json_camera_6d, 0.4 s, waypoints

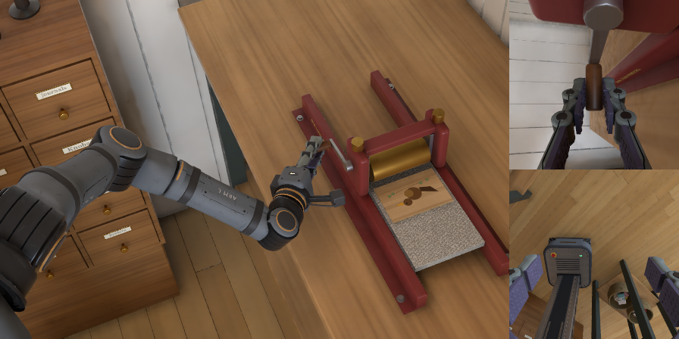R 49 715 781, 10 62 78, -42 74 -53, 106. L 123 -41 1539, 36 -65 66, 18 75 64, 17. Camera 2197, -11 -61 -78
{"right": {"position": [0.049, 0.715, 0.781], "rotation": [0.901, 0.273, -0.336, -0.420, 0.739, -0.527], "gripper": 0.106}, "left": {"position": [0.123, -0.041, 1.539], "rotation": [0.914, 0.114, -0.389, 0.179, 0.748, 0.639], "gripper": 0.017}}

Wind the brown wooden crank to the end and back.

{"right": {"position": [0.050, 0.715, 0.782], "rotation": [0.901, 0.273, -0.336, -0.420, 0.739, -0.526], "gripper": 0.106}, "left": {"position": [0.150, 0.040, 1.551], "rotation": [0.885, 0.008, -0.465, 0.235, 0.855, 0.463], "gripper": 0.000}}
